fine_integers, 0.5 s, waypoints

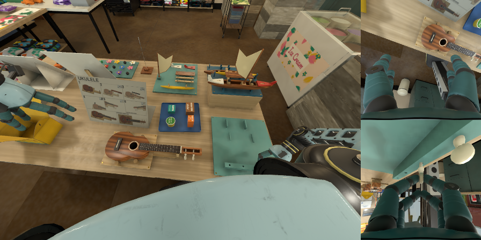R 131 -429 878, -25 71 -66, -94 -34 0, 3, tips 18 -9 131, 19 10 131, -19 6 130, -19 -6 130. L 424 329 1183, 0 0 -100, 0 -100 0, 112, tips 19 66 131, 19 -66 131, -19 -66 131, -19 66 131. Base. Head -15 58. Camera 119 -19 1495, 51 -14 -85, -26 -97 0
13106,-42932,87803,-20396,14375,9223,346,1842,-933,13066,1857,1032,13087,-1857,614,12997,-1857,-599,13018,42357,32910,118264,-31396,-2,41,11170,1856,6610,13104,1857,-6613,13102,-1857,-6613,13102,-1857,6613,13102,0,0,0,-2608,10111

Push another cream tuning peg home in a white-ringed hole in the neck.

18760,-37002,91702,-18278,19750,10117,0,1841,-205,12785,1857,-41,12662,-1857,-91,12633,-1857,144,12662,42281,32937,118288,-31399,-2,43,11170,1856,6611,13104,1857,-6613,13102,-1857,-6612,13102,-1857,6614,13101,5,1,1,-2588,10095
